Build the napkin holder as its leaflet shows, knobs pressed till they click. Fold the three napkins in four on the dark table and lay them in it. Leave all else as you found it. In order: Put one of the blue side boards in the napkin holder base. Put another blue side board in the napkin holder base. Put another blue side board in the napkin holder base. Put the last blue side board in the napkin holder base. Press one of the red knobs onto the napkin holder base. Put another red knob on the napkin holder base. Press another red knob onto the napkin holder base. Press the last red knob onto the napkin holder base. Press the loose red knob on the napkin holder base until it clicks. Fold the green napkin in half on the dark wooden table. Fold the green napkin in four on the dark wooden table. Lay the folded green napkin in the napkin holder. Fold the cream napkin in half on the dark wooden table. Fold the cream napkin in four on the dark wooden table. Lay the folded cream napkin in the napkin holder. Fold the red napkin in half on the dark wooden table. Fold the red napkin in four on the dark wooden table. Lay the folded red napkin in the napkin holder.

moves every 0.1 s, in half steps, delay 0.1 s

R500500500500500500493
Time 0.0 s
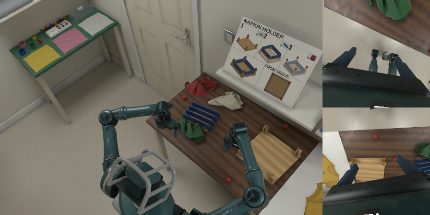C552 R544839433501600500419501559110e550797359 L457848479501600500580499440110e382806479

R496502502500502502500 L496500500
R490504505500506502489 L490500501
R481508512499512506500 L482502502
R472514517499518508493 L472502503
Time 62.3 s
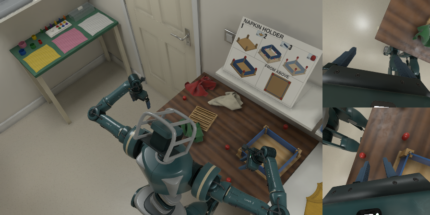C552 R550876434450585516527497596039e574831349 L415854539500600500580500440110e355830507

R465504475497464494500
R465502475498466496500
R467504475498468496500e507490513 Le502500500
R470510479498472496500
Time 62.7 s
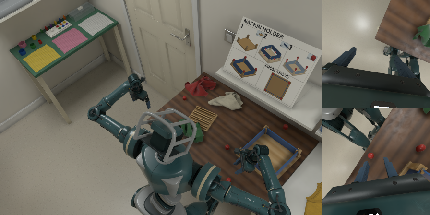C552 R543876429451587501501499600043e575831352 L415854539500600500580500440110e355830507

R472520483498478496500
R474532482498484498500
R479540488500492498500
R483546492
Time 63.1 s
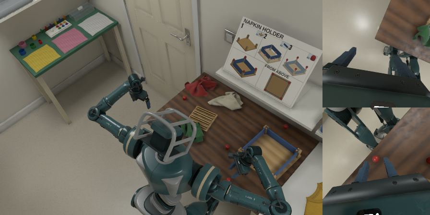C552 R537882425453588493486500599043e576829354 L415854539500600500580500440110e355830507

R487546495
R492542497
R496538498
R498534498
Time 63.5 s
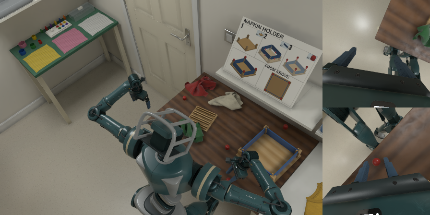C552 R535891424453588493485500599043e577831355 L415854539500600500580500440110e355830507

R500528500
R500524500
R500516500
R500510500
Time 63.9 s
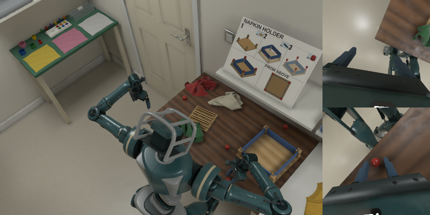C552 R534897424453588493486500599043e577832356 L415854539500600500580500440110e355830507

hold
R500502500
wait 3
R500502498500498500500
hold
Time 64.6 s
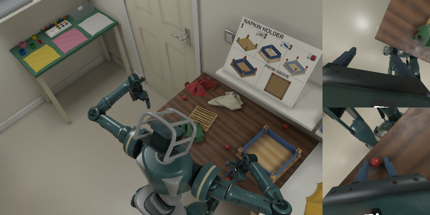C552 R535898424454588493486500599043e577832356 L415854539500600500580500440110e355830507

R498502498
R498502498
hold
hold
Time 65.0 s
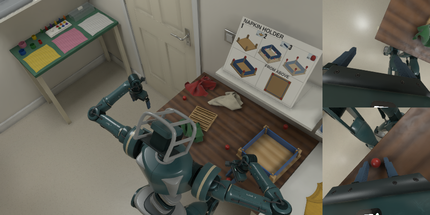C552 R534898423454588493485500599043e577832356 L415854539500600500580500440110e355830507

hold
R500500500500500500460
R500500500500500500460
R500500500500500500460
hold
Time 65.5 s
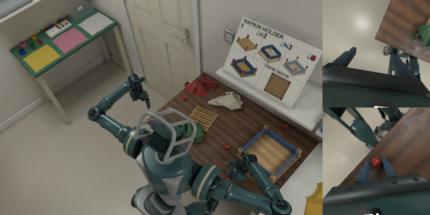C552 R534899423454588493485500599032e577832356 L415854539500600500580500440110e355830507

hold
hold
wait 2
R500494500
R500488500
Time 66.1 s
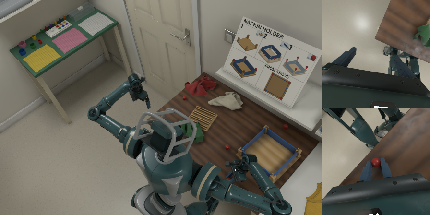C552 R534898423454588493485500599026e577832356 L415854539500600500580500440110e355830507

R500478500
R500470500
R504460500
R510452499
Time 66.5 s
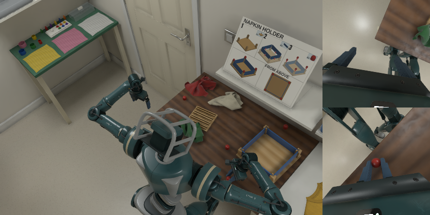C552 R534893423454588493485500599026e577832355 L415854539500600500580500440110e355830507

R518446500
R528444499
R538446498500504500500
R546454497500508500500
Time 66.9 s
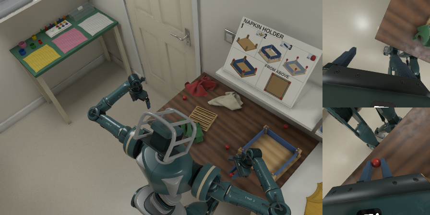C552 R538883423454589493485500599026e575831352 L415854539500600500580500440110e355830507

R558466496500512500500
R568476493500518500500
R576488492500524500500
R580496494498528500500
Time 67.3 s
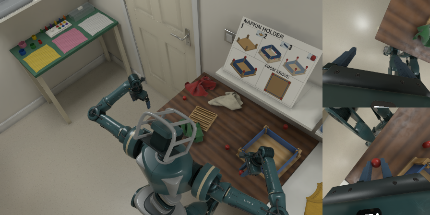C552 R552875422453588499496500600026e573831348 L415854539500600500580500440110e355830507

R584498494498530500500
R584498494500530498500
R582498494500530498500
R582500494500530500500
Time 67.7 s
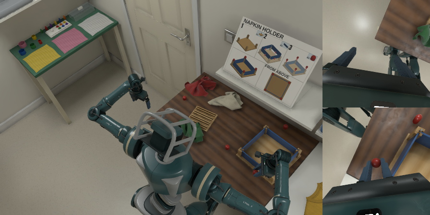C552 R568874421454588507516500599026e571832345 L415854539500600500580500440110e355830507

R580500494500530500500
R574502495500528498500
R560504496500522498500
R544508496500516498500
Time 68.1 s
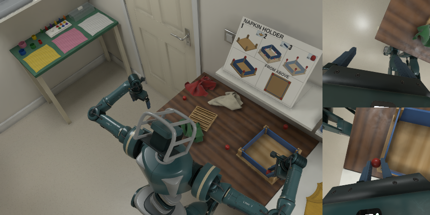C552 R586874420457588518539500592026e571831345 L415854539500600500580500440110e355830507

R526510497
R512510499500504500500
hold
R500502500
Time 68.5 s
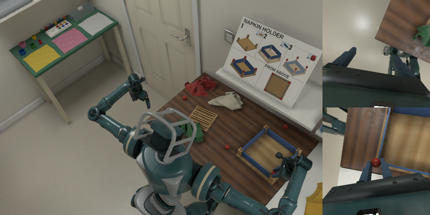C552 R591876419458588521544500590026e571831346 L415854539500600500580500440110e355830507

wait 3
R498502500
R498504502
R498506502
hold
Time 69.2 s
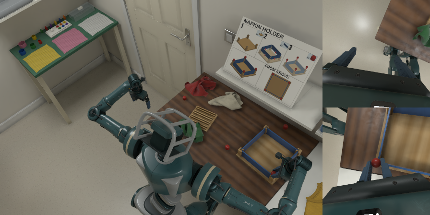C552 R591876420458588521544500590026e571831346 L415854539500600500580500440110e355830507

R500504500
hold
hold
hold
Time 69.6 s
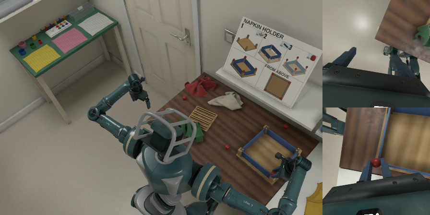C552 R591877420458588521544500590026e571831346 L415854539500600500580500440110e355830507

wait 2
R502500500
R502502500
R502504500
R500504500
R500506500
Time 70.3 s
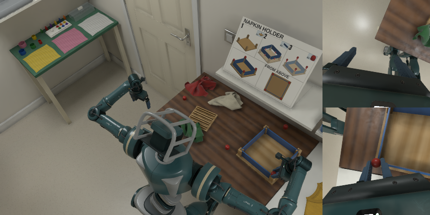C552 R591878420458588521544500590026e571831346 L415854539500600500580500440110e355830507

R500506500
R500506500
R500506500
R500508500
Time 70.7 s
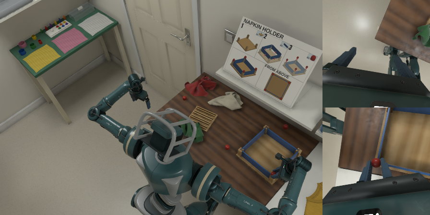C552 R591879420458588521544500590026e571831346 L415854539500600500580500440110e355830507

R500508500
R500508500
R500508500
R500510500
hold
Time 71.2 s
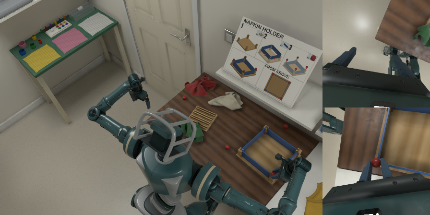C552 R591880420458588521544500590026e571831346 L415854539500600500580500440110e355830507

hold
R500512500
hold
R500514500
R500516498
R500518498
R500518500
hold
R500520498
